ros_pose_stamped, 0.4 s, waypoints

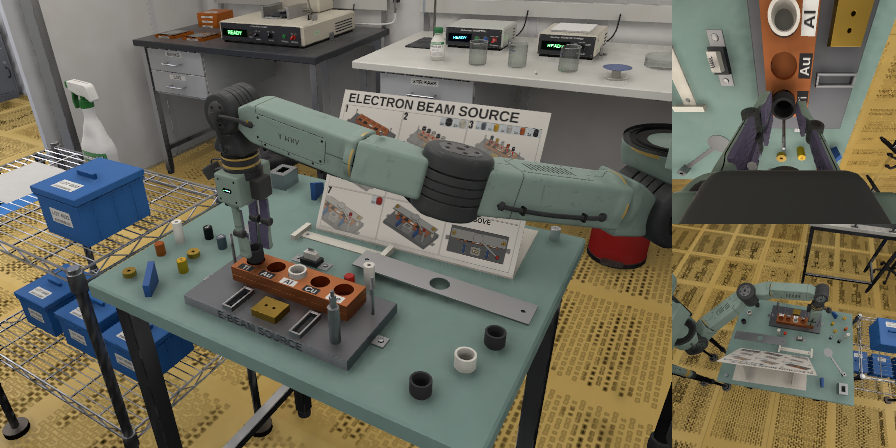R 818 281 88, 0 0 -100, 0 100 0, 30. Base. Camera 211 909 595, 49 -72 -49, -84 -54 -5
pose: {position: {x: 0.8182, y: 0.2810, z: 0.0878}, orientation: {x: -0.002, y: -1.000, z: 0.001, w: 0.000}}
gripper: {position: 0.0300}
base: {forward: 0.0000, left: 0.0000, turn_left: 0.000}

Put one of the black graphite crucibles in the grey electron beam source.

pose: {position: {x: 0.8176, y: 0.2815, z: 0.0781}, orientation: {x: -0.001, y: -1.000, z: 0.000, w: -0.003}}
gripper: {position: 0.0231}
base: {forward: -0.0002, left: -0.0002, turn_left: 0.001}
